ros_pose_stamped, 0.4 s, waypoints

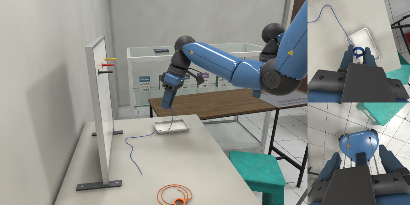R 386 -54 132, 0 0 -100, 0 -100 0, 94. L 575 296 112, 21 20 -96, 45 -89 -9, 27. Base. Camera -40 809 426, 75 -55 -36, -60 -80 -3
right_pose: {position: {x: 0.3859, y: -0.0540, z: 0.1319}, orientation: {x: -1.000, y: 0.001, z: -0.001, w: 0.001}}
right_gripper: {position: 0.0940}
left_pose: {position: {x: 0.5749, y: 0.2958, z: 0.1118}, orientation: {x: -0.963, y: -0.226, z: -0.127, w: 0.077}}
left_gripper: {position: 0.0267}
base: {forward: 0.0000, left: 0.0000, turn_left: 0.000}

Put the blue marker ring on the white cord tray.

right_pose: {position: {x: 0.3860, y: -0.0540, z: 0.1319}, orientation: {x: -1.000, y: 0.001, z: 0.000, w: 0.001}}
left_pose: {position: {x: 0.5747, y: 0.2820, z: 0.0601}, orientation: {x: -0.983, y: -0.183, z: -0.025, w: 0.016}}
left_gripper: {position: 0.0003}
